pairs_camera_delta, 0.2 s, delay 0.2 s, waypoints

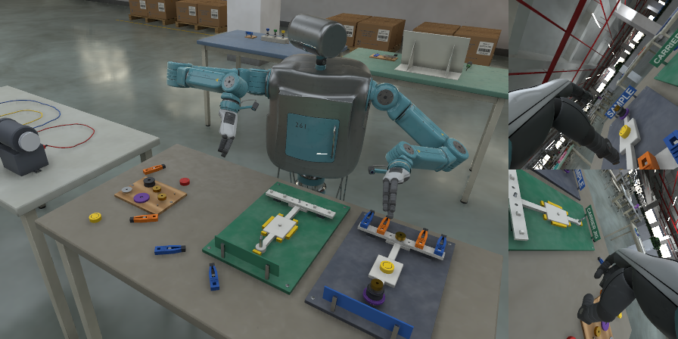R -103 -55 1245, -28 81 52, 0 54 -84, 21, tips 16 21 107, 17 72 107, 6 44 74. L 370 114 1034, -15 96 -24, 38 28 88, 96, tips 15 12 123, 21 -106 124, 4 -106 125. Base. Camera 748, 2 -86 -51

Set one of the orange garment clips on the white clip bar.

R: position x=-110 y=-31 z=+28 rotation rx=+0.3 ry=-15.2 rz=-1.4 grip=+1 thumb thumb_x=+0 thumb_y=-1 thumb_z=+0 index index_x=+0 index_y=+0 index_z=+1 middle middle_x=+0 middle_y=+0 middle_z=+0 | L: position x=+0 y=+0 z=+0 rotation rx=+0.0 ry=+0.0 rz=-0.1 index index_x=+0 index_y=+0 index_z=+0 middle middle_x=+0 middle_y=+0 middle_z=+0 | base forward=+0 left=+0 turn_left=+0.0
